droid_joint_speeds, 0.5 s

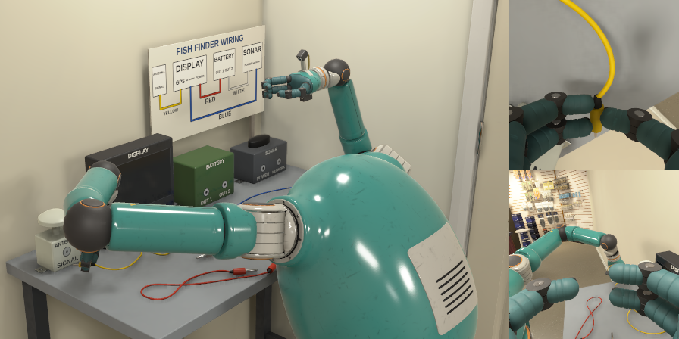R joints 68 60 28 128 123 -70 94, 353 -142 389, 14 99 -7, 99 -15 -6, 24, tips 0 -21 129, 12 20 130, -12 20 130. L joints 106 89 -74 115 85 -79 3, 529 312 42, 25 7 -97, -64 76 -11, 5, tips 0 14 130, 12 -8 131, -12 -9 132. Torso joints 358. Base. Camera -749 1293 869, 59 -73 -35, -78 -63 1

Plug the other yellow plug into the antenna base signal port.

[0.00, 0.00, 0.00, 0.00, 0.00, 0.00, 0.00, 0.81, 0.000, 0.000, 0.000, 0.000, 0.000, 0.000, 0.000, 0.000, 0.000, 0.00, -0.07, -0.02, -0.24, 0.17, 0.20, -1.24, 1.00, 0.000, -0.002, -0.002, 0.000, 0.000, 0.000, 0.000, 0.002, -0.002, 0.001, 0.000, 0.000, 0.000]
